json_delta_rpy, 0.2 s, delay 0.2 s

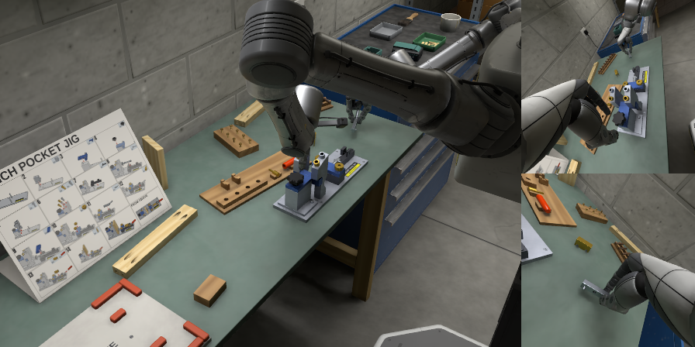R 549 -361 894, 1 0 -100, 96 28 1, 0, tips 17 40 134, 17 60 136, 7 48 70, -11 45 62. L 470 144 1058, 0 0 -100, -58 82 0, 20, tips 14 -26 134, 17 -76 135, 7 -47 80, -11 -43 71. Base. Camera -51 1103 1806, 45 -67 -59, -83 -55 0

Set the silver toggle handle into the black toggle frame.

{"right": {"position": {"x": -9.1, "y": 26.7, "z": 20.8}, "rotation": {"roll": 0.9, "pitch": -0.4, "yaw": -3.6}}}
